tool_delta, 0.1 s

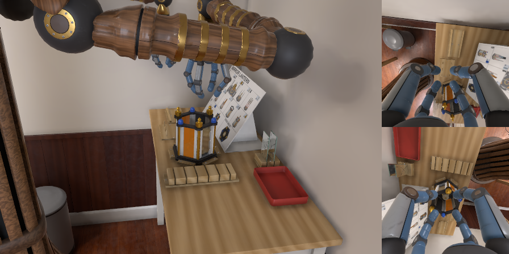R 64 383 1080, 0 100 -1, -90 0 44, 60, tips 0 -40 179, 40 0 179, 0 40 179, -39 0 179. L -113 393 1470, 1 100 0, 49 0 87, 39, tips 0 29 179, 29 0 179, 0 -29 179, -29 0 178. Camera 694, 1 44 90, 100 -3 0

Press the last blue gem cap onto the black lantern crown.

done
